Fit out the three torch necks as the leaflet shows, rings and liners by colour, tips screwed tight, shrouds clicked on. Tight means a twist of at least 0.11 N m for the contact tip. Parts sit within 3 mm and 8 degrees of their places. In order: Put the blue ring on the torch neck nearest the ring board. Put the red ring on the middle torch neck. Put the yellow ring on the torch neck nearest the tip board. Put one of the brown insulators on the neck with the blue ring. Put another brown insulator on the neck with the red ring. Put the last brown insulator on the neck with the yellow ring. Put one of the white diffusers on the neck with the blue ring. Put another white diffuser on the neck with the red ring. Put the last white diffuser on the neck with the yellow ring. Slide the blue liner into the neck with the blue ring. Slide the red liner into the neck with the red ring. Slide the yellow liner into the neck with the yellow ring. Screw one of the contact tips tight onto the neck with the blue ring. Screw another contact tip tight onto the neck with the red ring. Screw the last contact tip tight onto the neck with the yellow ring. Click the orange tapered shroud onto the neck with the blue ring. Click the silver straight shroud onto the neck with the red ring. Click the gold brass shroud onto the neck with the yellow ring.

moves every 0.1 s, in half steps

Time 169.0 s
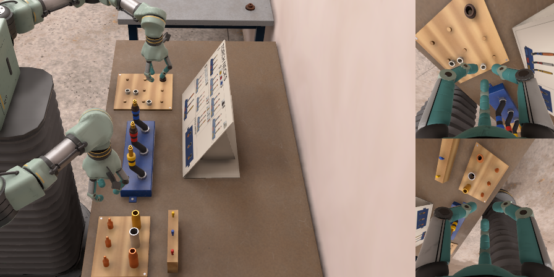C546 R445780472500600500400500497034t500474647i522513646m478513646e396729422 L465814635498600499600502504030t500523647i520489647m480488647e406749675

L514564619502500496500
L514560613
L512556603
L509550576
L504542548
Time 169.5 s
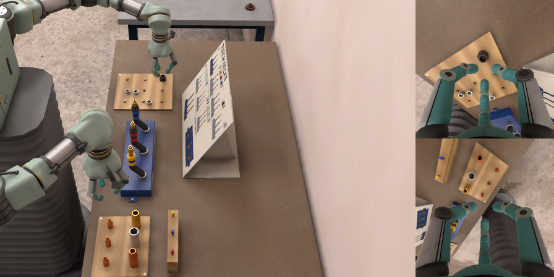C546 R445780473500600500400500497034t500474647i522513646m478513646e396728422 L468829660499600500600501504030t500523647i520489647m480488647e402755678

L501528524
L500512508
hold
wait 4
L498496498
hold
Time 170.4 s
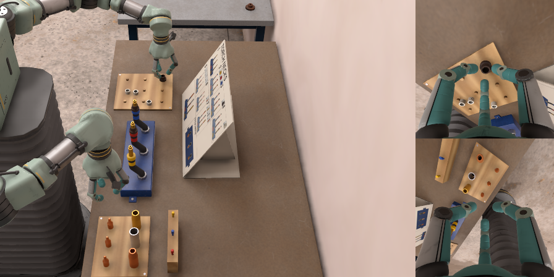C546 R446780472500600500400500497034t500474647i522513646m478513646e396728422 L469833663500600500600500504030t500523647i520489647m480488647e402757678

hold
hold
L498508498
L498518498
L498524498
L498524500
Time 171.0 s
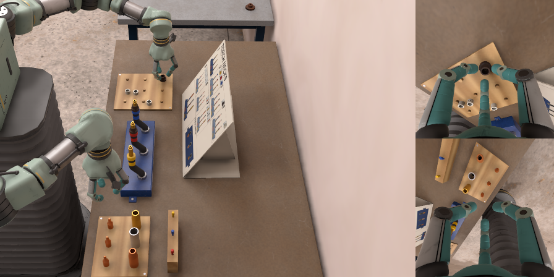C546 R446780472500600500400500497034t500474647i522513646m478513646e396728422 L469835662500600500600500504030t500523647i520489647m480488647e402758677

L498518500
hold
hold
hold
hold
Lt500495500i495503500m505503500
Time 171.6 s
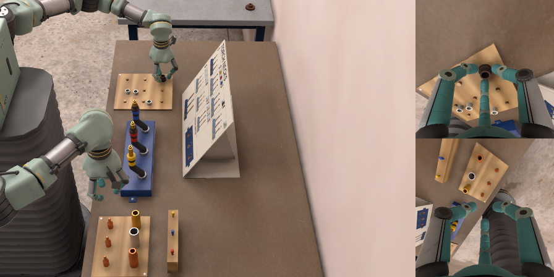C546 R445780472500600500400500497034t500474647i522513646m478513646e396728422 L469838662500600500600500504030t500523647i520489647m480488647e402760677

hold
Lt500495500i495503499m505503499
Lt500495500i495503499m505503499
Lt500495500i496502500
Lt500498499i497502498m504502498
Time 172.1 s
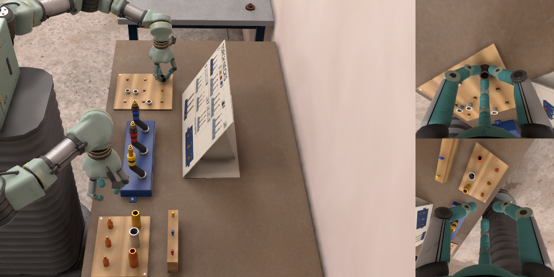C546 R446780472500600500400500497034t500474647i522513646m478513646e396728422 L469838662500600500600500504016t500516647i514492647m486492647e402760677

Lt500495497i492504496m508505496
Lt500492495i488507493m512508493
hold
hold
L498478498
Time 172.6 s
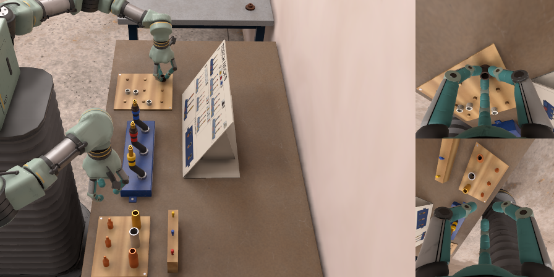C546 R446780472500600500400500497034t500474647i522513646m478513646e396728422 L469838662500600500600500504014t500516646i513493646m487492646e402760677

L498460496i489505494
L497442480
L494434460498500500500
L489430432
L487428409496500502500
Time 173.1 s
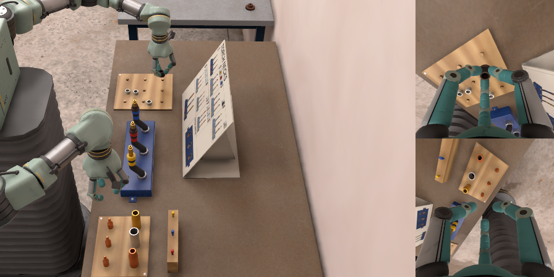C546 R445780473500600500400500497034t500474647i522513646m478513646e396728422 L468826655500600500600500504014t500516646i513493646m487492646e402755678

L486428393496500502500
L486430387496500504500
L484430385496500504500
L484428385496500502500
L484428385494500502500
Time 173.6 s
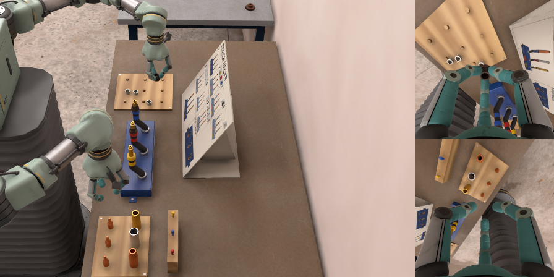C546 R446780472500600500400500497034t500474647i522513646m478513646e396728422 L466811631499600497600502504014t500516646i513493646m487492646e407748674

L484428385
L484428385496500504500
L484430385496500504500
L484432385496500504500
L484438383494500502500m512506493
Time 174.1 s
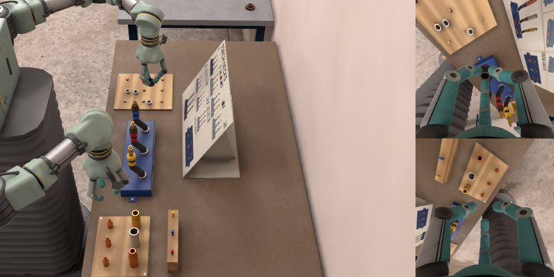C546 R446780472500600500400500497034t500474647i522513646m478513646e396728422 L463798609497600494600503504014t500516646i513493646m487492646e416742664

L483448377
L483462373496500502500
L483476371496500502500
L483488369496500504500
L483494369494500502500
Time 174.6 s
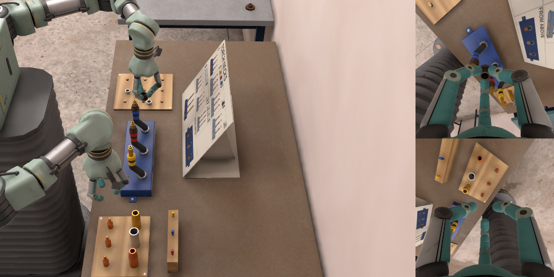C546 R446780472500600500400500497034t500474647i522513646m478513646e396728422 L460791579495599491600505504014t500516646i513493646m487492646e427739648

L483498369494500502500
L483498369494500502500
L481498367
L481498367496500502500
L481498369496500502500
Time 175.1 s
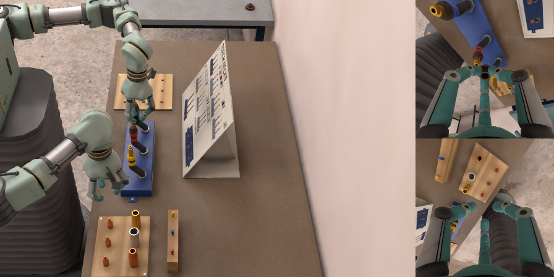C546 R446780472500600500400500497034t500474647i522513646m478513646e396728422 L457791551493599488600507504014t500516646i513493646m487492646e434741626

L483498379494500502500e514516394
L484500393
L489504420494500502500t500493497i488504494m512507493
L492506444
L495506470
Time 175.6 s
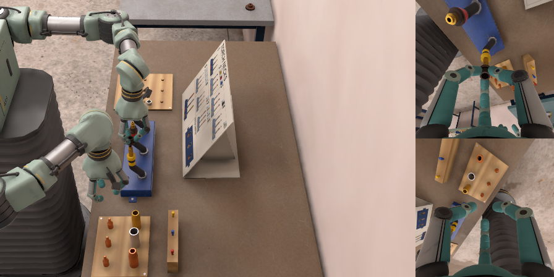C546 R446780472500600500400500497034t500474647i522513646m478513646e396729422 L454792532492599485600509504014t500516646i512493646m487492646e436743607

hold
hold
hold
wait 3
L496498506
hold
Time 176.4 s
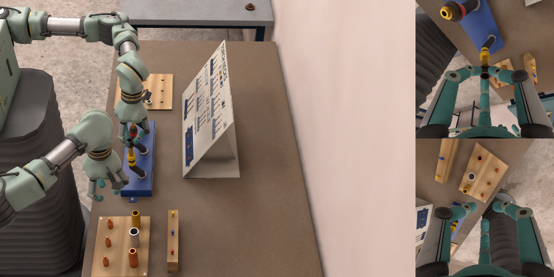C546 R446780472500600500400500497034t500474647i522513646m478513646e396729422 L454793531492599485600509503014t500516646i512493646m487492646e436744606

hold
hold
hold
L498500502
L498506502498500502500
L500510504498500504500
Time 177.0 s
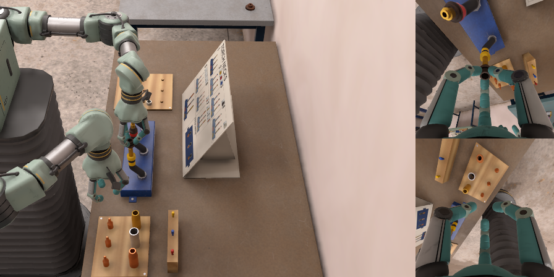C546 R446780472500600500400500497034t500474647i522513646m478513646e396729422 L454793531491598484600509503014t500516646i512493646m487492646e436744606

L500512504496500506500
L500510504498502506500
L500510504
L498508504
L496506502
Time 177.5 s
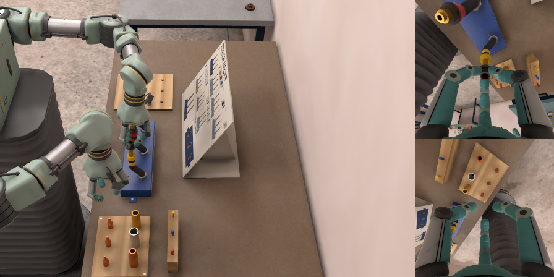C546 R446780472500600500400500497034t500474647i522513646m478513646e396729422 L455796531488598483599512502014t500516646i512493646m487492646e436747607

L496502500
L496500498
L496500496506500498500
L494502496514498493500
L494502496522500489500
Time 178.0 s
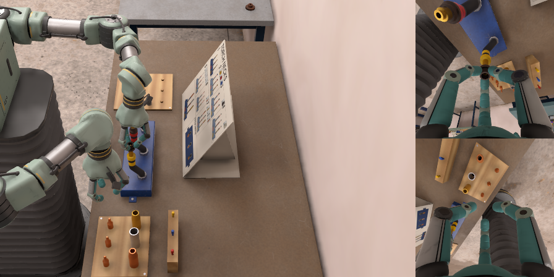C546 R446780472500600500400500497034t500474647i522513646m478513646e396729422 L454797531489598486599511503014t500516646i512493646m487492646e436746605

L494504496523500487500
L496506498518500489500
L496510500
L496510502
L498510502
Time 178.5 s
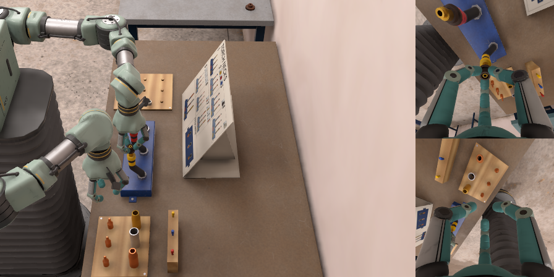C546 R446780472500600500400500497034t500474647i522513646m478513646e396729422 L454799530496600498600504504014t500516646i512493646m487492646e436743599

L498510502
L498510502
L498510502
L498510502
L498512504t499494498m513507493
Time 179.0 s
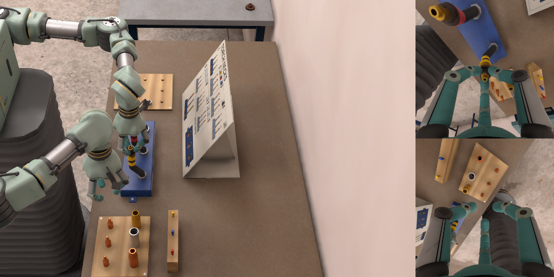C546 R445780472500600500400500497034t500474647i522513646m478513646e396729422 L454802530496600498600504504014t500516646i512493646m487492646e436744599

L498512504
L498512502
L496510502
L496508502
hold
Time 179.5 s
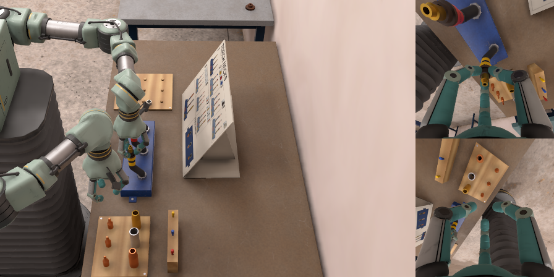C546 R446780472500600500400500497034t500474647i522513646m478513646e396729422 L454804530496600498600504504014t500516646i512493646m487492646e436746599

L498502502
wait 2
L498500502t500496498i492503497m509504496
Lt500499499i498501499m502501499
L498498502t500501500i501499500m499500500
L498494502t500503500i502499500m498499500
L498482502t500504500i503498500m497498500
L498464504t500504500i504498500m496498500
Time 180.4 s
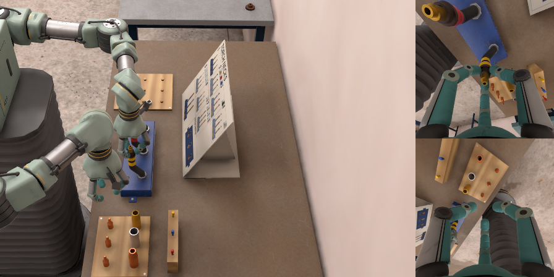C546 R446780472500600500400500497034t500474647i522513646m478513646e396729422 L454804530496600498600504504020t500519646i514492646m484491646e436746599

L498444510i504498500
L497436522t500502500i503498500
L498446548500502500500m499499500
L499464574500504500500m499499500
L502480602500506498500i501499500e501494588
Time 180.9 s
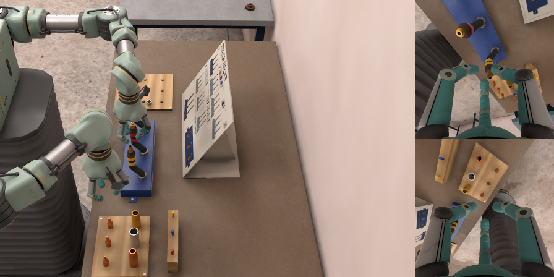C546 R445780472500600500400500497034t500474647i522513646m478513646e396729422 L454794536496600498600504503027t500522646i518489646m481489646e436739605

L503490622502506498500
L503496632
L503500636502506500500
L503498636500506500500
L503496636500506498500
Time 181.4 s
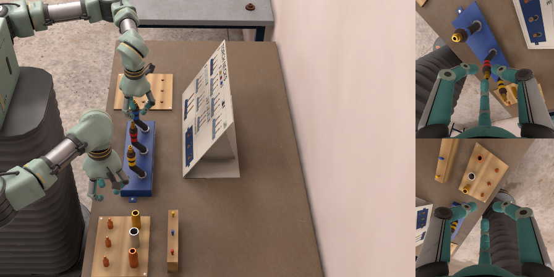C546 R446780472500600500400500497034t500474647i522513646m478513646e396728422 L456793566497600499600503499028t500522646i519489646m481489647e433738630

L503496636500506498500
L503498636
L503506636502506500500
L503520632502506500500
L503542622502506498500
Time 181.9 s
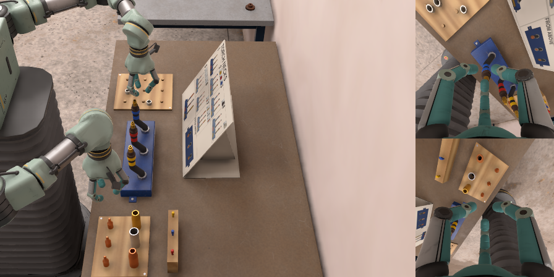C546 R445780472500600500400500497034t500474647i522513646m478513646e396728422 L457795594498600499600502494028t500522646i519489646m481489647e423737654

L502566610500506498500
L502586598
L503598590502506498500
L501604584
L501604582502506498500
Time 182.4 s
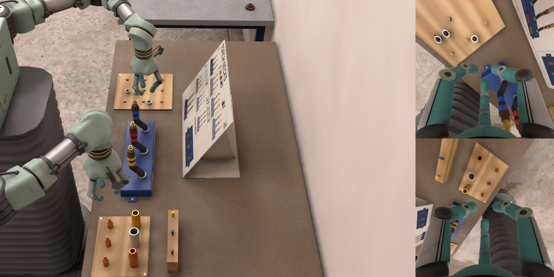C546 R446780472500600500400500497034t500474647i522513646m478513646e396728422 L458814614499600500600501491028t500522646i519489646m481489647e414746667

L501600578500506498500
L501592572500506498500
L500576554500504498500
L499560534
L497536516500502498500
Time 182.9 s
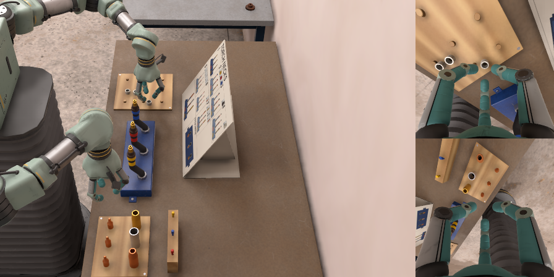C546 R445780472500600500400500497034t500474647i522513646m478513646e396728422 L458831626500600500599500487028t500522646i519489646m481489647e408756672

hold
hold
hold
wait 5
L500510498
L500522498
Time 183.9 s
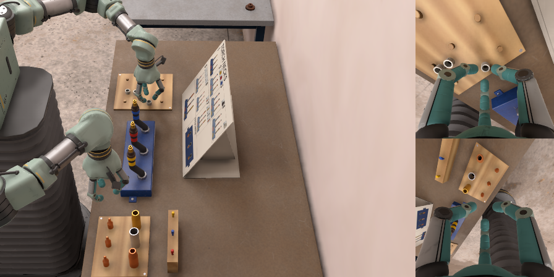C546 R446780472500600500400500497034t500474647i522513646m478513646e396728422 L458833626500600500599500487028t500522646i519489646m481489647e407757673

L498532498
L498532500
L496524500
hold
hold
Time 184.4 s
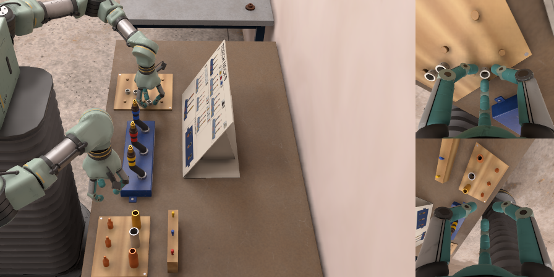C546 R446780472500600500400500497034t500474647i522513646m478513646e396728422 L458839626500600500599500487028t500522646i519489646m481489647e408761672

L498498500
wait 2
Lt500496500i494504500m504502500
Li492505500
Li497502500m504502500
Lt500496500i496502500m504503500
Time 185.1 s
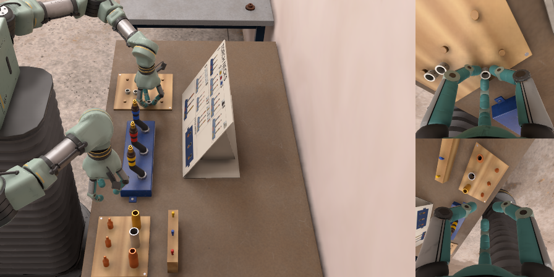C546 R446780472500600500400500497034t500474647i522513646m478513646e396728422 L458839626500600500599500487019t500518646i514492646m484491647e408761672

Lm504503500
Lt500496500
Lt500499499i498502498m503502498
Lt500495497i493504495m508504495
Lt500492496i488507493m512507493
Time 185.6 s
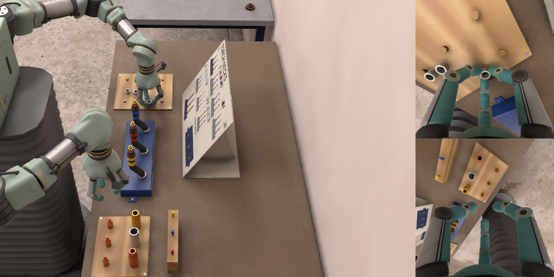C546 R446780472500600500400500497034t500474647i522513646m478513646e396728422 L458839626500600500599500487015t500517646i513493646m486492646e408761672

Lt500491496
hold
hold
L498480500
L498462498
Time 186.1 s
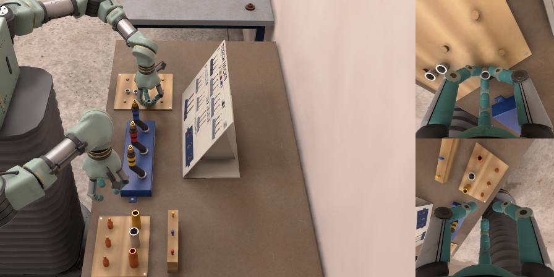C546 R446780472500600500400500497034t500474647i522513646m478513646e396728422 L458838626500600500599500487014t500516646i512493645m487493646e408761672

L497434486498498500500
L493416472498496502500
L490402454496494504500
L488396438494492506500
L489392430492490506500
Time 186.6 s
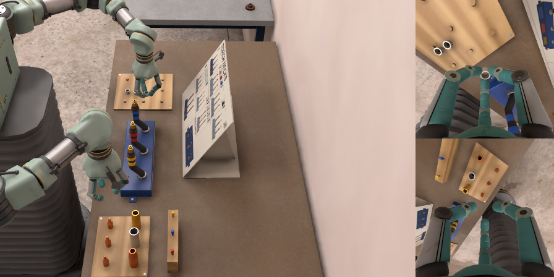C546 R445780472500600500400500497034t500474647i522513646m478513646e396728422 L457822619499600498599501490014t500516646i512493645m487493646e410752671

L489392426492490506500
L489392426492490506500
L487394423492492506500
L485402417492492506500
L484416407492490506500
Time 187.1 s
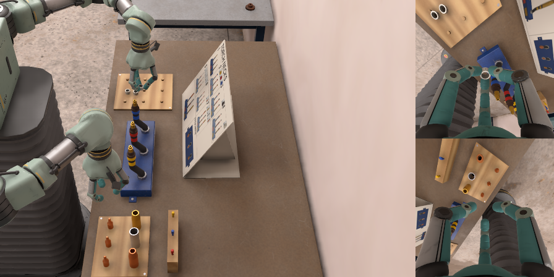C546 R446780472500600500400500497034t500474647i522513646m478513646e396728422 L455800603495600492600504497014t500516646i512493645m487493646e416743665

L484440403490490506500
L486464407492490506500
L487488425492492506500i490507495m511505495
L490502448494494504500
L493506474
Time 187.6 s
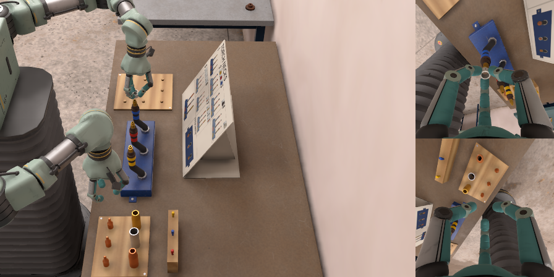C546 R446780472500600500400500497034t500474647i522513646m478513646e396728422 L453793585492599486600508503014t500516646i512493646m487493646e423742655

hold
hold
hold
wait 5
L498502502
L498506502
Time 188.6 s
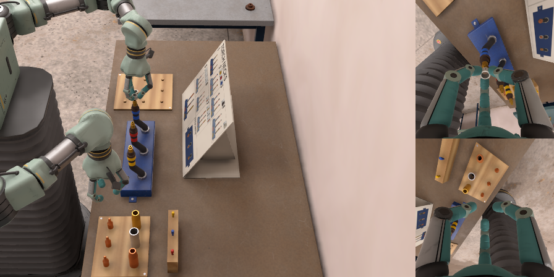C546 R446780472500600500400500497034t500474647i522513646m478513646e396728422 L452794583492599485600508503014t500516646i513493646m487492646e423742654

L498510502
L498512502498500500500
L496512502
L496512502
L498508502
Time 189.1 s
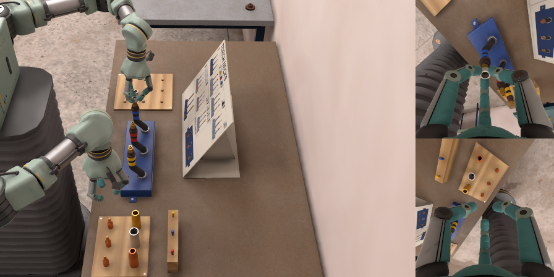C546 R446780472500600500400500497034t500474647i522513646m478513646e396728422 L452797583492598484600508503014t500516646i513493646m487492646e423745654

L498506500
hold
L496502498502500498500
L494502498504500496500
L494502496512500492500i489506494m509506495
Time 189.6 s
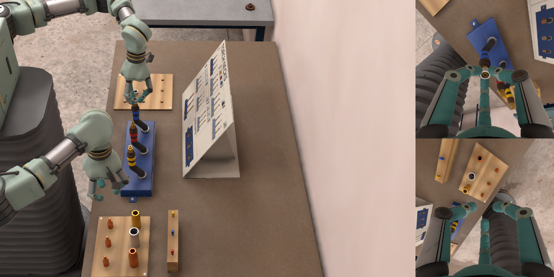C546 R446780472500600500400500497034t500474647i522513646m478513646e396728422 L452798583493599485600508503014t500516646i513493646m487492646e423745654

L494502496520500489500
L496504496523500487500
L496506498520500489500
L496508500
L496508502508500496500
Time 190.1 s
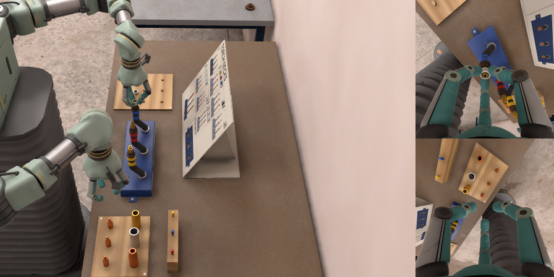C546 R446780472500600500400500497034t500474647i522513646m478513646e396728422 L452800582500600498600500504014t500516646i512493646m487493646e426742649

L498508502
L498506502
L498504502
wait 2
Lt500495498i494504497m506503497
L498498502t500499500i499500500m501500500
Lt500501500i501499500m499499500
L498494502t500503500i502499500m498499500
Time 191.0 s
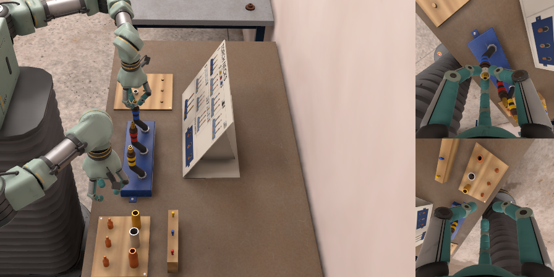C546 R445780472500600500400500497034t500474647i522513646m478513646e396728422 L452801583501600500600499504015t500517646i513493646m486492646e426742648

L498480502t500504500i503498500m497498500
L498464504t500504500i503498500m497498500
L495454516t500502500i504498500m497498500
L493456532t500501500m497498500
L490472562t500501500i503499500
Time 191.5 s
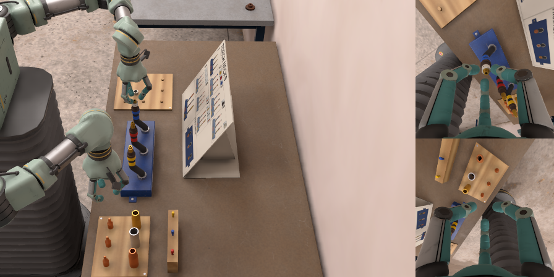C546 R446780472500600500400500497034t500474647i522513646m478513646e396728422 L452796584501600500600499504025t500521646i517490646m482490646e425738650

L487494588i502499500e457506570
L484520607
L484544615
L484564613
L484578609
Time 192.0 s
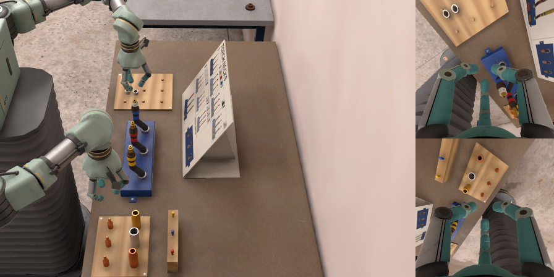C546 R446780472500600500400500497034t500474647i522513646m478513646e396729422 L449798603501600500600499504028t500522646i519489646m481489646e414741667

L484586605
L484588603
L484588603
L484588601
L484584597
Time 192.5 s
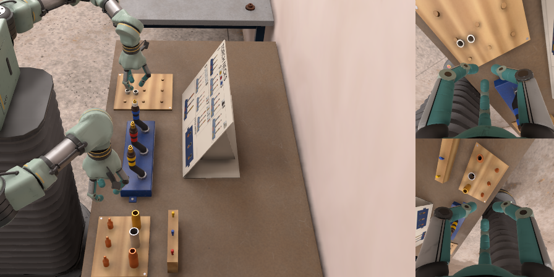C546 R446780472500600500400500497034t500474647i522513646m478513646e396729422 L446818627501600500600499504028t500522646i519489646m481489646e400751680

L487578590
L489566568
L492552544
L495532520500500500500
hold
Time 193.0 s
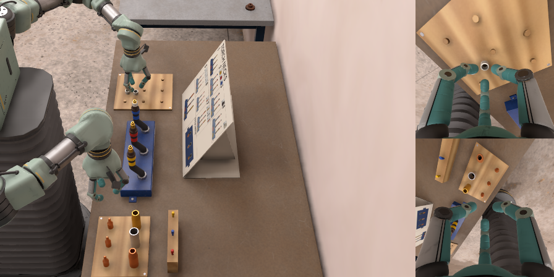C546 R445780473500600500400500497034t500474647i522513646m478513646e396729422 L444832640500600500600500504028t500522646i519489646m481489646e392756685

hold
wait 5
L498496498
hold
hold
hold
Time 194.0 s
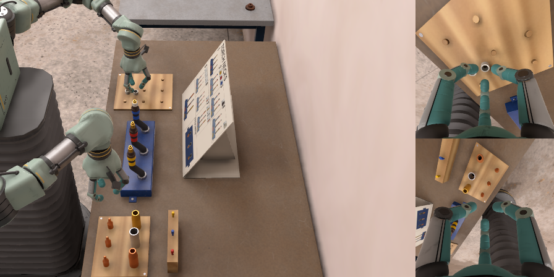C546 R446780472500600500400500497034t500474647i522513646m478513646e396729422 L444833640500600500600500504028t500522646i519489646m481489646e392756685

L498510500
L498524500
L498534500
L498534500
L498524500
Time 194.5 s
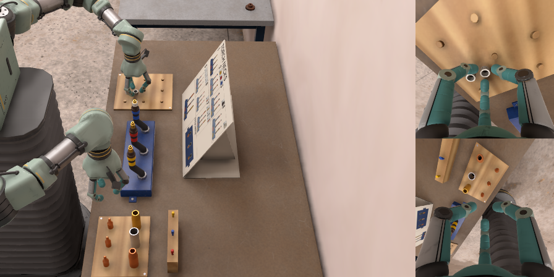C546 R446780472500600500400500497034t500474647i522513646m478513646e396729422 L444838640500600500600500504028t500522646i519489646m481489646e392759684

hold
hold
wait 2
Lt500496500i496502500m504502500
hold
Lt500496500m504502500
